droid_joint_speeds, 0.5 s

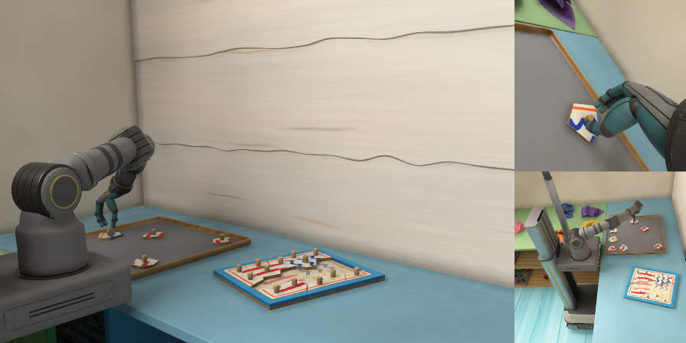R joints -12 75 60 59 -30 49 -57, 430 440 811, 0 0 -100, -25 97 0, 27, tips 12 20 104, 18 59 105, 3 59 105. Torso joints 500. Base. Camera -435 -1113 1228, 68 71 -16, 72 -69 -3

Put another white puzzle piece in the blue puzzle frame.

[-0.01, 0.07, -0.03, -0.02, -0.01, -0.05, -0.04, 0.66, 0.000, 0.000, 0.000, 0.000, 0.000, 0.000, 0.000, 0.000, 0.000, 0.000, 0.000, 0.000, 0.000]
